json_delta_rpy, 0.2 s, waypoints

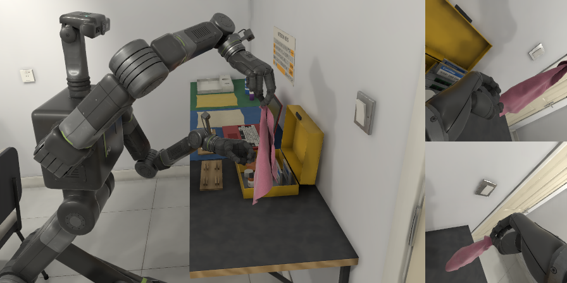R 548 -109 407, 13 -12 -98, 72 -67 18, 0, tips 17 49 121, 24 55 124, 6 54 124, -10 43 56, -22 42 51. L 498 13 174, 23 -97 -10, -97 -24 0, 22, tips 15 -29 124, 24 -65 125, 6 -66 126, -10 -40 66, -21 -39 60. Base. Camera 460 -1028 713, -5 91 -41, 100 3 -5

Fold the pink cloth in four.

{"right": {"position": {"x": 0.5, "y": -0.4, "z": 35.8}, "rotation": {"roll": -0.1, "pitch": 0.0, "yaw": 0.0}, "thumb": {"thumb_x": 0.1, "thumb_y": 8.8, "thumb_z": -3.9}, "index": {"index_x": -1.6, "index_y": -6.9, "index_z": -2.8}, "middle": {"middle_x": -0.4, "middle_y": -5.2, "middle_z": -2.8}, "ring": {"ring_x": -0.1, "ring_y": 0.2, "ring_z": -0.1}, "little": {"little_x": 0.4, "little_y": -0.1, "little_z": 0.4}}, "left": {"position": {"x": 6.3, "y": -29.4, "z": -8.8}, "rotation": {"roll": -7.9, "pitch": -1.9, "yaw": -0.9}, "grip": 0.24, "thumb": {"thumb_x": 0.1, "thumb_y": 1.1, "thumb_z": 0.1}, "index": {"index_x": 0.0, "index_y": -0.8, "index_z": 0.1}, "middle": {"middle_x": 0.0, "middle_y": 0.0, "middle_z": 0.3}, "ring": {"ring_x": 0.0, "ring_y": 0.0, "ring_z": 0.4}, "little": {"little_x": 0.3, "little_y": -0.1, "little_z": 0.4}}, "base": {"forward": 0.1, "left": 0.0, "turn_left": 0.0}}
